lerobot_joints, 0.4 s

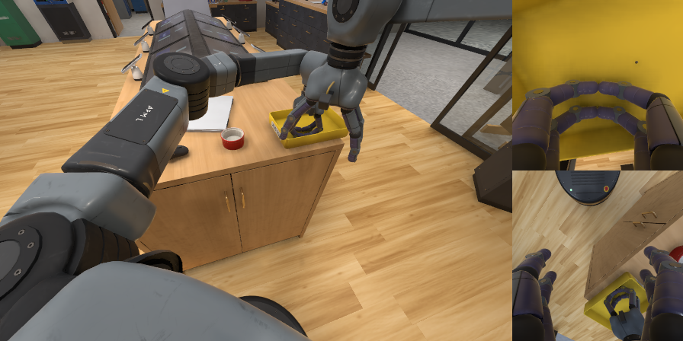R joints 133 15 -120 87 -47 80 147, 529 76 183, 0 0 -100, 0 100 0, 151, tips 22 -87 176, 22 87 176, -22 87 176, -22 -87 176. L joints 98 26 -109 50 -75 83 -38, 775 170 -1, 0 0 -100, 50 -87 0, 0, tips 22 9 155, 22 -8 155, -22 -8 155, -22 8 155. Torso joints 594. Camera 120 37 484, 59 32 -74, 47 -88 0
{"right_j1.pos": 133.1, "right_j2.pos": 15.3, "right_j3.pos": -119.9, "right_j4.pos": 87.0, "right_j5.pos": -47.2, "right_j6.pos": 80.1, "right_j7.pos": 146.5, "right_grip.pos": 100, "right_thumb_x.pos": 22.1, "right_thumb_y.pos": -87.4, "right_thumb_z.pos": 176.0, "right_index_x.pos": 22.1, "right_index_y.pos": 87.2, "right_index_z.pos": 176.1, "right_middle_x.pos": -22.1, "right_middle_y.pos": 87.2, "right_middle_z.pos": 176.1, "right_ring_x.pos": -22.1, "right_ring_y.pos": -87.2, "right_ring_z.pos": 176.1, "left_j1.pos": 97.8, "left_j2.pos": 26.1, "left_j3.pos": -108.7, "left_j4.pos": 50.2, "left_j5.pos": -75.0, "left_j6.pos": 82.8, "left_j7.pos": -38.2, "left_grip.pos": 0, "left_thumb_x.pos": 22.1, "left_thumb_y.pos": 9.2, "left_thumb_z.pos": 155.4, "left_index_x.pos": 22.1, "left_index_y.pos": -8.1, "left_index_z.pos": 155.3, "left_middle_x.pos": -22.1, "left_middle_y.pos": -7.8, "left_middle_z.pos": 155.1, "left_ring_x.pos": -22.1, "left_ring_y.pos": 7.6, "left_ring_z.pos": 155.0, "t1.pos": 593.9}

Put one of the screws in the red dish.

{"right_j1.pos": 133.2, "right_j2.pos": 15.3, "right_j3.pos": -119.9, "right_j4.pos": 87.0, "right_j5.pos": -47.2, "right_j6.pos": 80.1, "right_j7.pos": 146.5, "right_grip.pos": 100, "right_thumb_x.pos": 22.1, "right_thumb_y.pos": -87.4, "right_thumb_z.pos": 176.0, "right_index_x.pos": 22.1, "right_index_y.pos": 87.2, "right_index_z.pos": 176.1, "right_middle_x.pos": -22.1, "right_middle_y.pos": 87.2, "right_middle_z.pos": 176.1, "right_ring_x.pos": -22.1, "right_ring_y.pos": -87.2, "right_ring_z.pos": 176.1, "left_j1.pos": 98.0, "left_j2.pos": 26.2, "left_j3.pos": -108.6, "left_j4.pos": 50.3, "left_j5.pos": -75.0, "left_j6.pos": 83.2, "left_j7.pos": -38.2, "left_grip.pos": 0, "left_thumb_x.pos": 22.1, "left_thumb_y.pos": 5.2, "left_thumb_z.pos": 153.8, "left_index_x.pos": 22.1, "left_index_y.pos": -3.1, "left_index_z.pos": 153.1, "left_middle_x.pos": -22.1, "left_middle_y.pos": -3.3, "left_middle_z.pos": 152.7, "left_ring_x.pos": -22.1, "left_ring_y.pos": 2.9, "left_ring_z.pos": 153.0, "t1.pos": 593.9}
